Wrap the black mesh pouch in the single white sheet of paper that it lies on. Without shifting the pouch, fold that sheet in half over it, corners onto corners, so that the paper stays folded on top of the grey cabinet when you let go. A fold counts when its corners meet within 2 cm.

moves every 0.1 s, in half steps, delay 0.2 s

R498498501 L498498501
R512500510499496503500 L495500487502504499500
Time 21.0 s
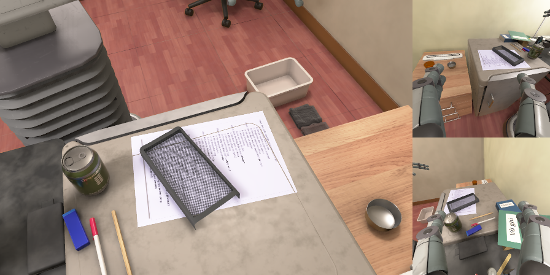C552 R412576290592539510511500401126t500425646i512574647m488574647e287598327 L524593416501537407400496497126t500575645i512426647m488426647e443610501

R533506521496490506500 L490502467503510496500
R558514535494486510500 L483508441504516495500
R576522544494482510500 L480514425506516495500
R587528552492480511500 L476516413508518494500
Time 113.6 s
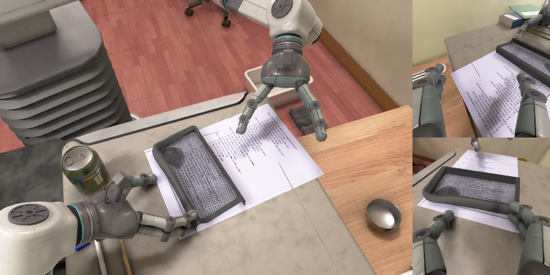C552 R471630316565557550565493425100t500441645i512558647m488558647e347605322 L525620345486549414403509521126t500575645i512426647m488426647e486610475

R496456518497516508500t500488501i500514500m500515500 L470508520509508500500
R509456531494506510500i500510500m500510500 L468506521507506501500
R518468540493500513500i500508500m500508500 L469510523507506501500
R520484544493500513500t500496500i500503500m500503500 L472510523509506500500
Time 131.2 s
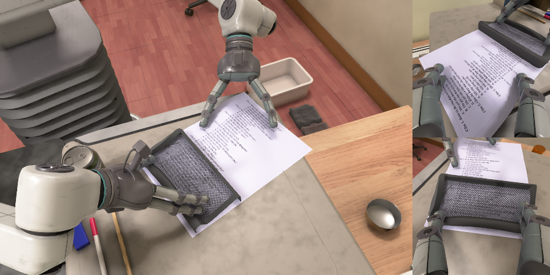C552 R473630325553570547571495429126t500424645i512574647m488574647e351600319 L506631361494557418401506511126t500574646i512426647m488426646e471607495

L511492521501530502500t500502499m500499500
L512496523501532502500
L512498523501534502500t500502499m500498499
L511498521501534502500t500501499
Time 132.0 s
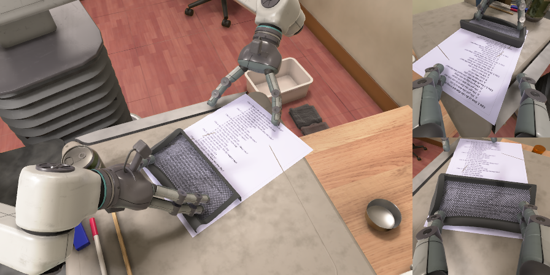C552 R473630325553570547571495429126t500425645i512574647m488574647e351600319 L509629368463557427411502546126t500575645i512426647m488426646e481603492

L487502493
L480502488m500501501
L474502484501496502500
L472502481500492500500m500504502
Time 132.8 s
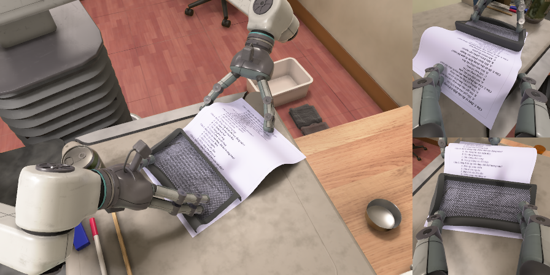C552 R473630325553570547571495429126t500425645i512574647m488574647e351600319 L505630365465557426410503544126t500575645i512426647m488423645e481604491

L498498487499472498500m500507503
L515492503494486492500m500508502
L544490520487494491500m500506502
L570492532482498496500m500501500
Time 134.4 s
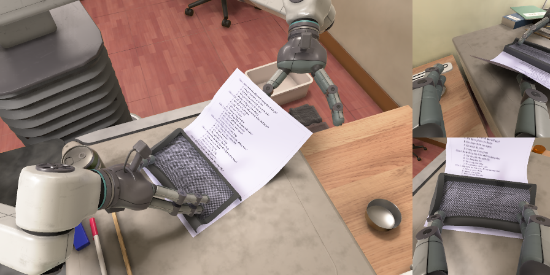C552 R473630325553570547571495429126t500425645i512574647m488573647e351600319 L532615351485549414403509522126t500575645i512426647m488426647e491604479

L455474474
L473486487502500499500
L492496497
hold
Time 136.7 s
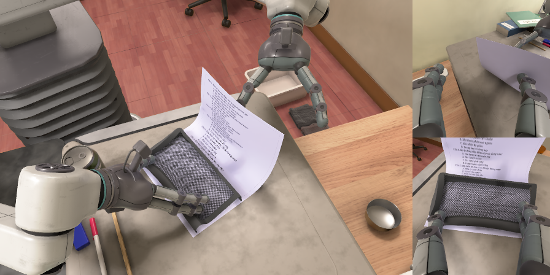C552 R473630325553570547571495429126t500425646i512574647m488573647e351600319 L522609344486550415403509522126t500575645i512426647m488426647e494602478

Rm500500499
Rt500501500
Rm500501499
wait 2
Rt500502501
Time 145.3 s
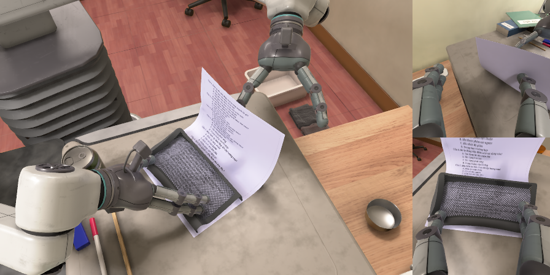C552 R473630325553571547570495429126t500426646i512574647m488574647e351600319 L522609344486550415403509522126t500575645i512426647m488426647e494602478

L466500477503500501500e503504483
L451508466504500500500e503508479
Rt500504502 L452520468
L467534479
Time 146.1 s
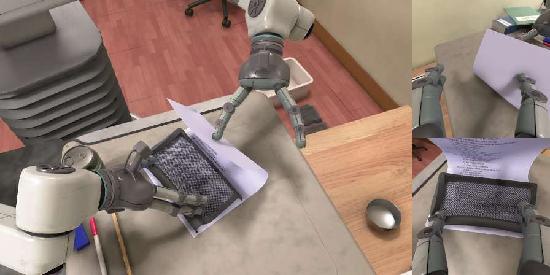C552 R473630325552570548571495429126t500426646i512574647m488574646e351600319 L513614338486552416403508522126t500575645i512426647m488426647e493604474

hold
L502500504
hold
Rt500502501m500498502
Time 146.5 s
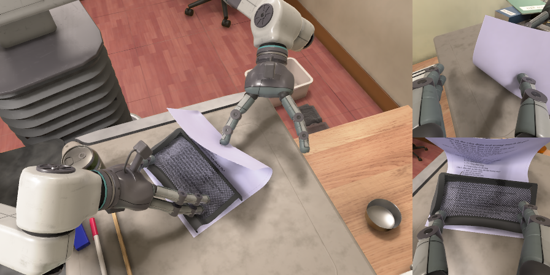C552 R473630325552571548571495429126t500426646i512574647m488574646e351600319 L517622340486553416403509522126t500575645i512426647m488426647e491605476

hold
hold
hold
hold
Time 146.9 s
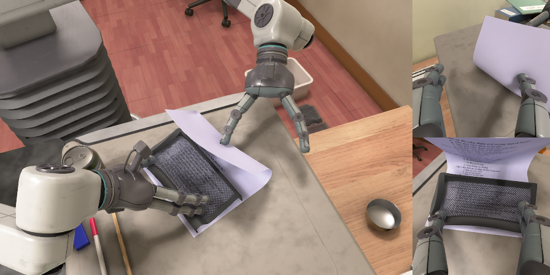C552 R473630325553571548571495429126t500426646i512574647m488574647e351600319 L517622340486553416403509522126t500575645i512426647m488426647e491605476

hold
Rt500502500
Rt500501500m500498500
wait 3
Rt500502501m500497501
hold
L498498501
hold
Rt500503501
hold
hold
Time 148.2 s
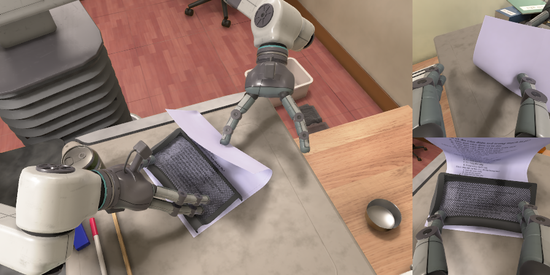C552 R473630325553571548570495429126t500426646i512574647m488574647e351600319 L517622340486553416403509522126t500575645i512426647m488426647e491605476

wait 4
Rt500503502m500497502
hold
Rt500504502
hold
Rt500503501
Rm500497501
hold
Rt500502500
hold
Rt500501500
hold
hold
hold
Rt500502501
hold
Rt500503501
Rm500497500
hold
hold
Rt500503502
Rt500504502
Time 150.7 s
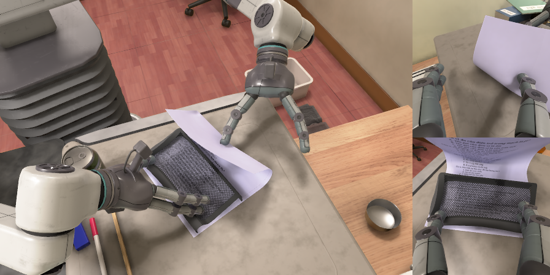C552 R473630325553571547570495429126t500426645i512574647m488574646e351600319 L517622340486553416403509522126t500575645i512426647m488426647e491605476

Rm500497502
hold
hold
hold
hold
Rt500503501
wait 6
Rm500497502
hold
hold
hold
hold
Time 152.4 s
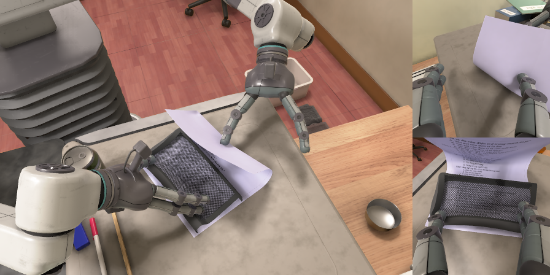C552 R473630325553571548570495429126t500426646i512574647m488574647e351600319 L517622340486553416403509522126t500575645i512426647m488426647e491605476

Rm500497501
hold
hold
hold
Rm500498500
hold
hold
hold
hold
hold
hold
hold
Rm500498501
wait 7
Rm500498502
hold
hold
hold
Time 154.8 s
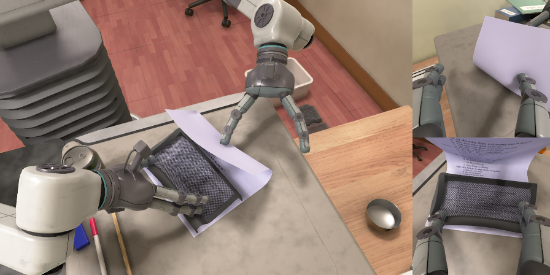C552 R473630325552570548571495429126t500426646i512574647m488574647e351600319 L517622340486553416403509522126t500575645i512426647m488426647e491605476

hold
Rm500497500
hold
hold
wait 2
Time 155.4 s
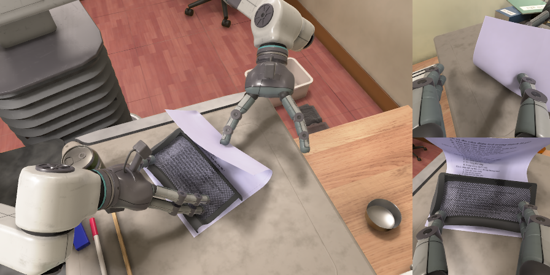C552 R473630325553570547570495429126t500426646i512574647m488574647e351600319 L517622340486553416403509522126t500575645i512426647m488426647e491605476

hold
hold
hold
Rm500496502
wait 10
Rm500496501
hold
hold
Rm500496502
Rt500504502
hold
hold
hold
Rt500503501m500495502
hold
Rt500502501
hold
hold
Rt500502500
Rm500496501
Rt500501500
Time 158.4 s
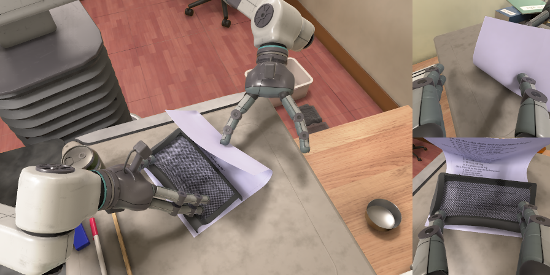C552 R473630325553571548570495429126t500425646i512574647m488574647e351600319 L517622340486553416403509522126t500575645i512426647m488426647e491605476

hold
hold
hold
hold
Rt500502501
hold
hold
hold
hold
Rt500503501m500497502
hold
hold
Rt500502501
hold
hold
hold
hold
hold
Rm500497501
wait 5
Rm500497500
hold
hold
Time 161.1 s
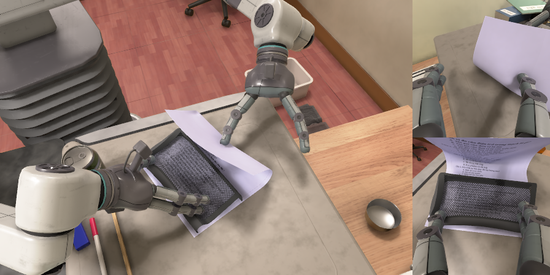C552 R473630325553571547570495429126t500426646i512574647m488574647e351600319 L517622340486553416403509522126t500575645i512426647m488426647e491605476

Rt500502501
hold
hold
Rm500497502
hold
Rt500501500
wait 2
Rm500498501
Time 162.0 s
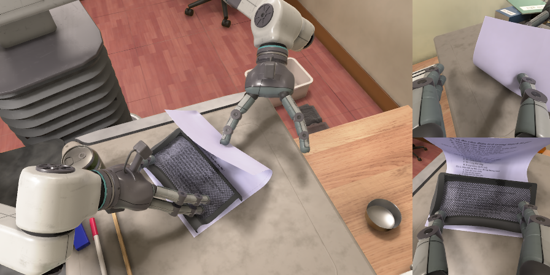C552 R473630325553571547570495429126t500425646i512574647m488574647e351600319 L517622340486553416403509522126t500575645i512426647m488426647e491605476

hold
hold
hold
Rt500502501
hold
hold
hold
Rt500502501
Rm500498501
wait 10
Rt500501500
hold
hold
Rm500499501
hold
Rt500502501
Rm500499500 L501496502
L512486510
Rt500502501 L526476520
L543478532
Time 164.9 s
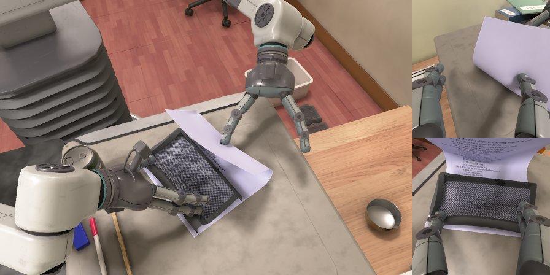C552 R473630325553571547570495429126t500426646i512574647m488574647e351600319 L517622341486553416403509522126t500575645i512426647m488426647e491605476

Rt500503501 L558488540
L567494547e501496506
L561492545
L532476524
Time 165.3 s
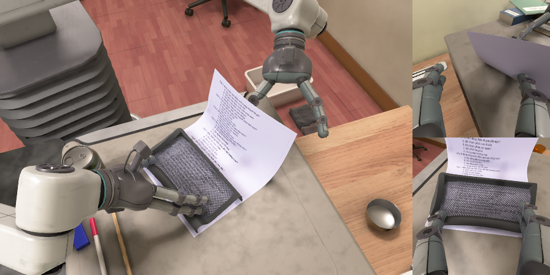C552 R473630325553571547570495429126t500426646i512574647m488574647e351600319 L527619347486553416403509522126t500575645i512426647m488426647e493602479

L496454497
L471442479
Rm500498500 L459444472
L450452467
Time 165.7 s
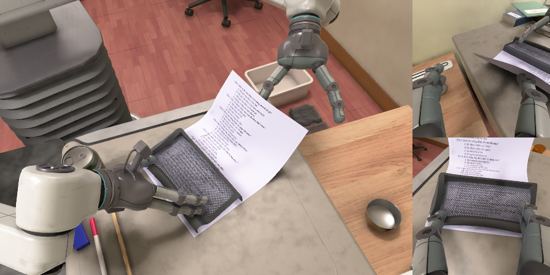C552 R473630325553571547570495429126t500426646i512574647m488574646e351600319 L532613351486553416403509522126t500575645i512426647m488426647e494600480

Rt500503502 L445462463
Rm500498501 L440474461
Rt500504502 L439488459e507508474
L440506461
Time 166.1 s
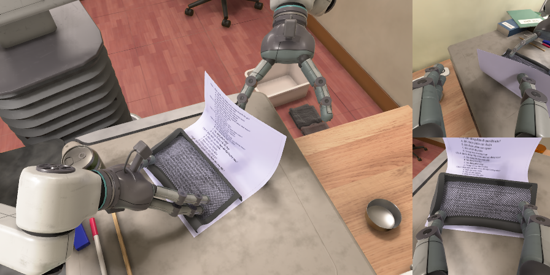C552 R473630325552571548571495429126t500426646i512574647m488574646e351600319 L524605345486553416403509522126t500575645i512426647m488426647e498597478

L443522464
Rt500503501 L457536473
Rm500498502 L468546481
Rt500502501 L487550493
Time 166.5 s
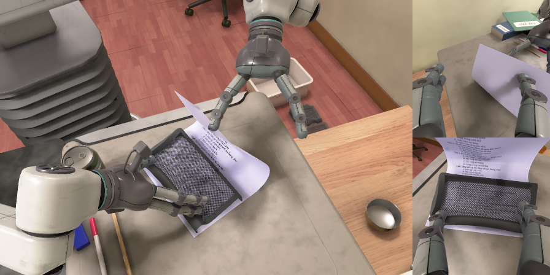C552 R473630325552571548571496429126t500426646i512574647m488574646e351600319 L511607336486553417403509522126t500575645i512426647m488426647e499599474

Rt500502500 L502548504
Rt500501500 L519542515
L527536522
L532528527
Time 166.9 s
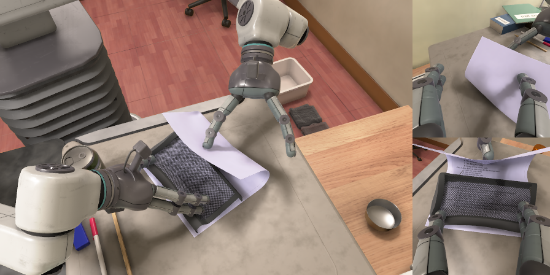C552 R473630325553571547570495429126t500426646i512574647m488574647e351600319 L509617335486553416403509522126t500575645i512426647m488426647e495603473

Rt500501500m500498500 L530520523
L519510515
hold
Rt500501501
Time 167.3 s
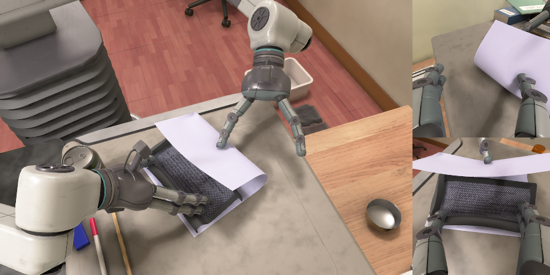C552 R473630325553571547570495429126t500426646i512574647m488574647e351600319 L515623339486553416403509522126t500575645i512426647m488426647e493603476

L498498501
Rt500502501
hold
Rt500502501
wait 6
Rt500501500
hold
Rm500499501
hold
hold
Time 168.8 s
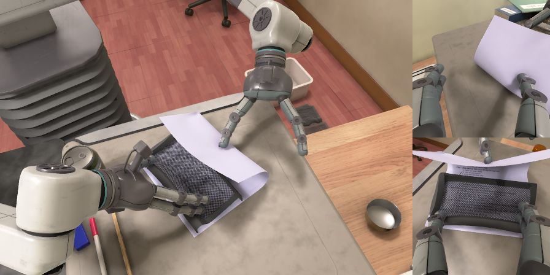C552 R473630325553571548571495429126t500426646i512574647m488574647e351600319 L516624340486553416403509522126t500575645i512426647m488426647e493603477

hold
hold
hold
Rt500502501
hold
hold
hold
Rm500498500
Rt500502501
hold
hold
hold
hold
Rm500499501
hold
hold
hold
hold
Rt500501500
hold
hold
hold
hold
Rt500502501
hold
hold
hold
hold
Rt500503501
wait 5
Rm500498500
hold
Rt500503502
Rm500498501
Rt500504502
hold
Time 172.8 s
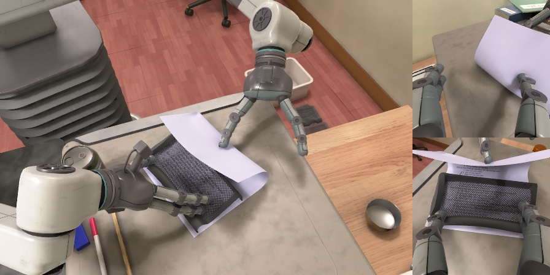C552 R473630325552570548571495429126t500426646i512574647m488574646e351600319 L516624340486553416403509522126t500575645i512426647m488426647e493603477

Rt500503501m500498501
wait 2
Rt500502500 L476490483e499508485
Rm500498501 L458484470e501510475
Rt500501500 L465486475
L487492491
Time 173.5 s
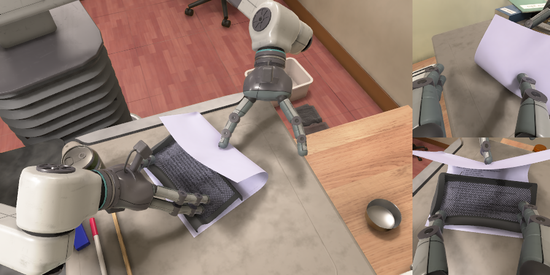C552 R473630325552571548571495430126t500426646i512574647m488574646e351600319 L516624340486553417403509522126t500575645i512426647m488426647e493604476

hold
Rm500498501
Rt500502501
hold
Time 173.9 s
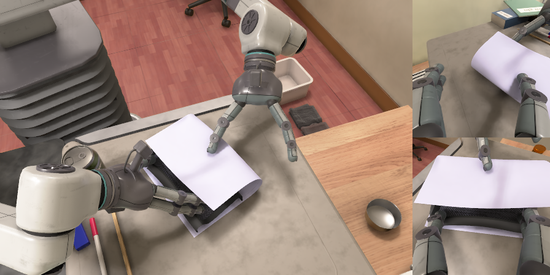C552 R473630325553570548571495429126t500426646i512574647m488574647e351600319 L510622336486553416403509522126t500575645i512426647m488426647e493604474

hold
hold
Rt500503501
hold
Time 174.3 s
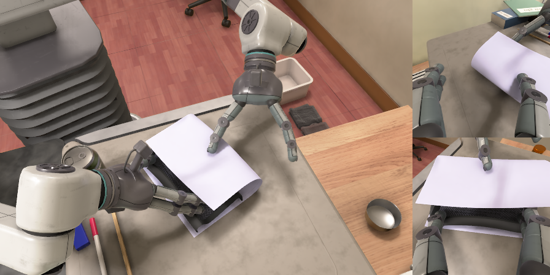C552 R473630325553570548571495429126t500426646i512574647m488574647e351600319 L510622336486553416403509522126t500575645i512426647m488426647e493604474

hold
hold
hold
hold
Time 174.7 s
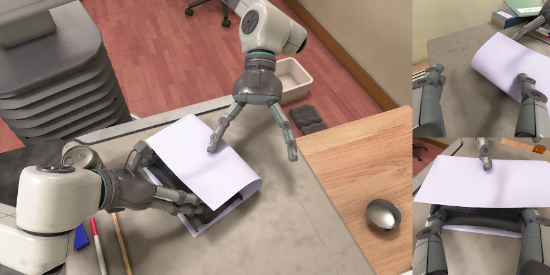C552 R473630325553570548571495429126t500426646i512574647m488574647e351600319 L510622336486553416403509522126t500575645i512426647m488426647e493604474

Rt500503502
hold
Rm500499501
hold
Rt500503501
hold
Rt500502500
hold
Rt500501500
hold
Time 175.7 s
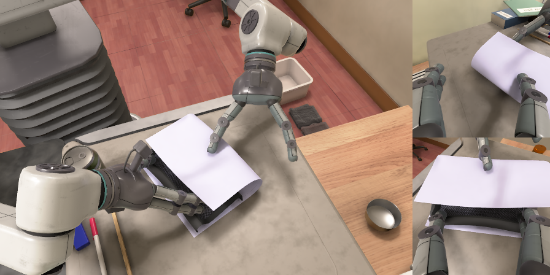C552 R473630325552570548571495430126t500426646i512574647m488574647e351600319 L510622336486553416403509522126t500575645i512426647m488426647e493604474

hold
hold
hold
Rm500498500
hold
hold
hold
Rt500502501
hold
hold
hold
hold
Rt500503501
Rm500499501
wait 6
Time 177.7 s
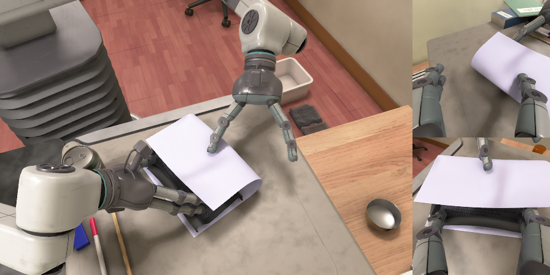C552 R473630325553570548571495430126t500426646i512574647m488574646e351600319 L510622336486553416403509522126t500575645i512426647m488426647e493604474

hold
hold
Rm500498500
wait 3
Rt500503502
hold
hold
Rm500499501
hold
Rt500502500
hold
Rt500501500
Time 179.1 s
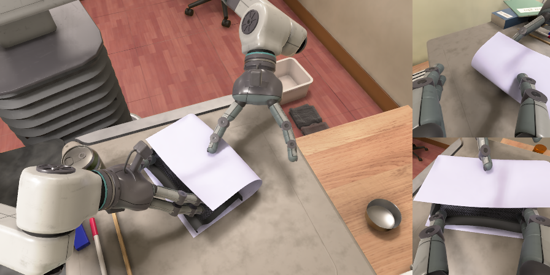C552 R473630325552571548571495430126t500426646i512574647m488574646e352600319 L510622336486553416403509522126t500575645i512426647m488426647e493604474

Rm500498501
hold
Rt500501500
Rm500499501
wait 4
Rt500501501m500499500
hold
Rt500502501
hold
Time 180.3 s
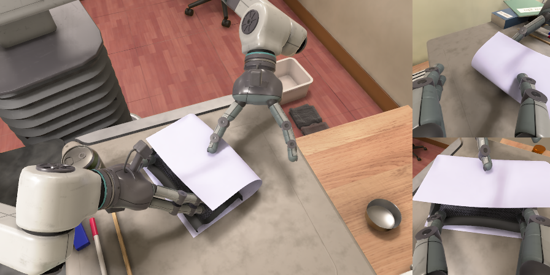C552 R473630325553570547571495429126t500425646i512574647m488574647e351600319 L510622336486553416403509522126t500575645i512426647m488426647e493604474

hold
hold
hold
hold
Rt500502501
hold
Rm500499500
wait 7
Rt500501500
Rm500499501
hold
hold
hold
Rt500502501
hold
hold
hold
hold
Rt500503501
hold
hold
hold
hold
hold
Rt500503502
hold
hold
hold
Rt500503501
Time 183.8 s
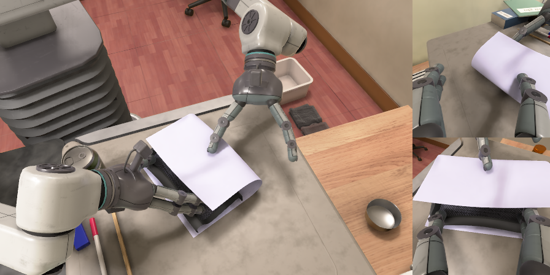C552 R473630325553570548571495429126t500426646i512574647m488574647e351600319 L510622336486553416403509522126t500575645i512426647m488426647e493604474

hold
Rt500502500
hold
Rt500501500
Rm500498501
hold
hold
hold
hold
hold
Rt500502501m500498500
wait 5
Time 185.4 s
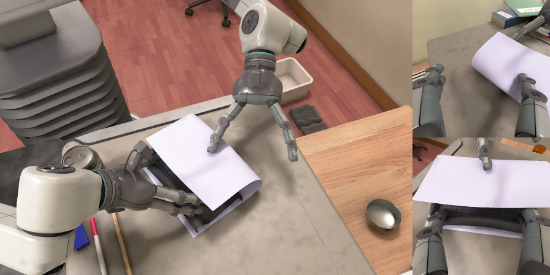C552 R473630325552570548571495429126t500425646i512574647m488574646e351600319 L510622336486553416403509522126t500575645i512426647m488426647e493604474

hold
Rt500503501
Rm500499501
hold
hold
Rm500498501
hold
hold
hold
hold
Rm500498501
hold
hold
hold
Rt500503502
hold
hold
hold
Rt500503501
Rt500502500
hold
hold
Rt500501500m500499501
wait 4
Rm500499500
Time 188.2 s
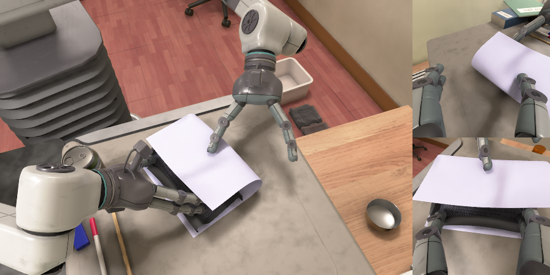C552 R473630325553570548571495429126t500426645i512574647m488574647e351600319 L510622336486553416403509522126t500575645i512426647m488426647e493604474

Rt500502501
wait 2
Rt500503501
hold
Rt500503502
hold
L501498502
L505498506
L510500511
Rt500502500 L511500512
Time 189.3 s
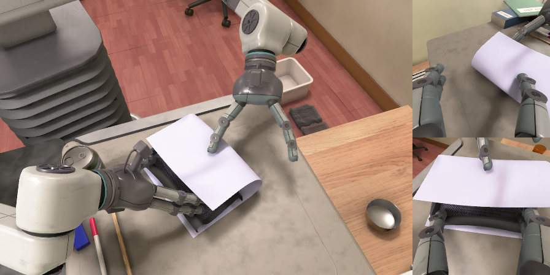C552 R473630325552570548571495430126t500426646i512574647m488574647e351600319 L511622336486553416403509522126t500575645i512426647m488426647e493604474

R496506502m500499500 L509500509
R496502502t500501500 L508500507
R496494500
R495484498m500498500
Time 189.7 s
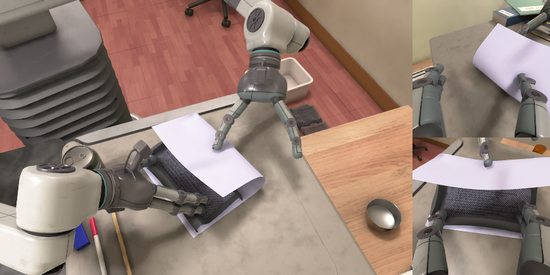C552 R473630325552571548571495430126t500427646i512574647m488574646e351600319 L513622338486553416403509522126t500575645i512426647m488426647e493604475

R493474499m500499500
R491468496t500499500m500501500
R481468489t500498499
R473468482
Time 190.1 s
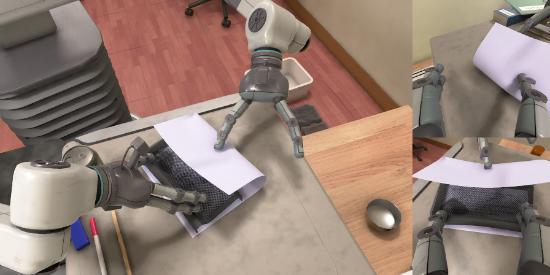C552 R472627325552571547571495429126t500427646i512574647m488573647e351599318 L514623338486553416403509522126t500575645i512426647m488426647e493604476

R470456481502508495500e471504492
R477436489504518491500e467508497
R498428505505518493500 L498496501
R524430521
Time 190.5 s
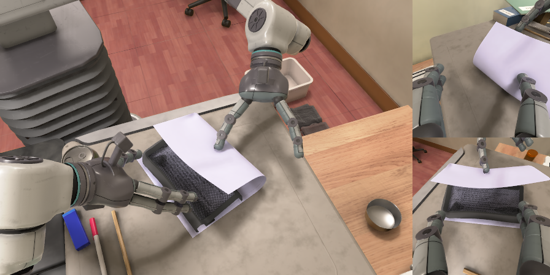C552 R468619321556569546568494427126t500425645i512574647m488574646e347598316 L514623338486553417403509522126t500575645i512426647m488426647e493604476

R549454538
R563478549
R557506545
R542526535
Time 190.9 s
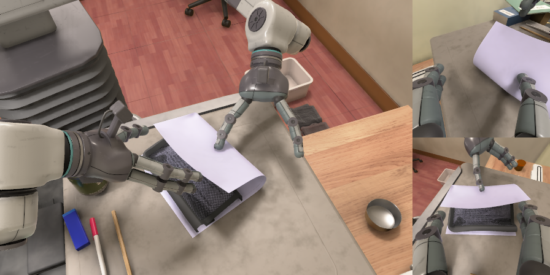C552 R473608325560567544563494423126t500425645i512574647m488574646e349596315 L514622338486553416403509522126t500575645i512426647m488426647e493604476

R521524519
R506510508
hold
hold
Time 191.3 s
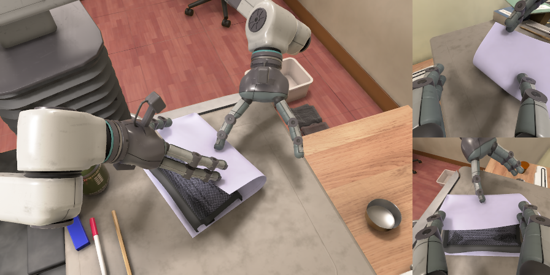C552 R482612332560567544563494423126t500425645i512574647m488574646e357596318 L514623338486553416403509522126t500575645i512426647m488426647e493604476

R496510500499502498500
R494524501499504498500
R492532502500506500500
R493530504500508500500
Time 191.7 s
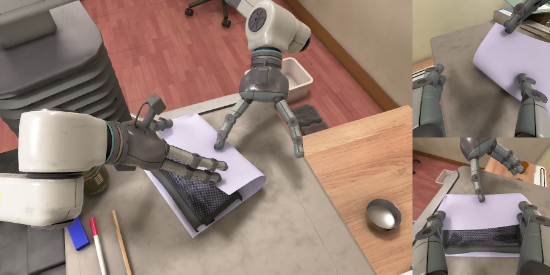C552 R482614332560567543562494422126t500425645i512574647m488574646e357597319 L514623338486553416403509522126t500575645i512426647m488426647e493604476

R493526504500506500500
R495522503500504500500
hold
R496502502500502500500
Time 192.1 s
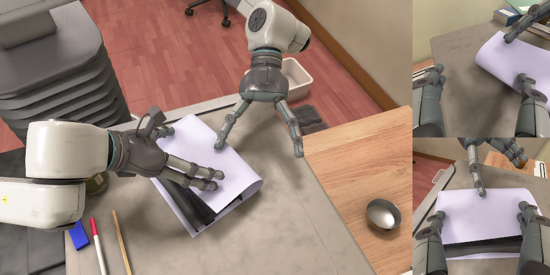C552 R481620333562567540559494420126t500425645i512574647m488574646e354600320 L514623338486553416403509522126t500575645i512426647m488426647e493604476

hold
hold
hold
hold
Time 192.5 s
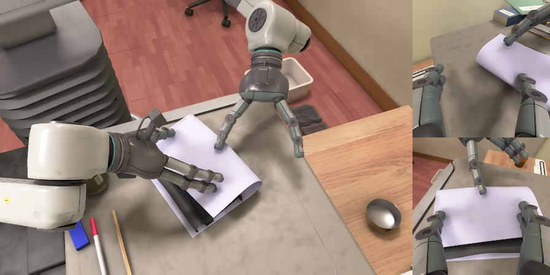C552 R481621333562567540558494419126t500425645i512574647m488574646e353601320 L514623338486553416403509522126t500575645i512426647m488426647e493604476

hold
R498498501 L496484500
L492472497
R496500506500502500500 L485470492
R496500509500506500500 L476478488
R497500511500508500500 L472488485
R498496510499508498500 L475496486
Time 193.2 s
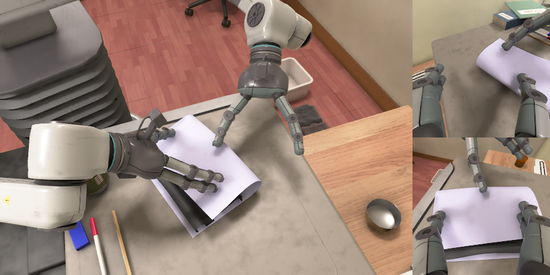C552 R481622333563567539558494419126t500425645i512574647m488574646e353601320 L513619337486553416403509522126t500575645i512426647m488426647e494602475

R498496510 L479504490
R498498505500504500500 L484506495
hold
L496500500
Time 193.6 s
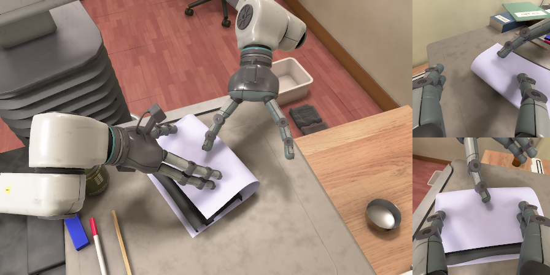C552 R481622335565567536554493416126t500425645i512574647m488574646e352602321 L508618334486553417403509522126t500575645i512426647m488426647e495603474

hold
hold
L489502497
L482506491
L484510490
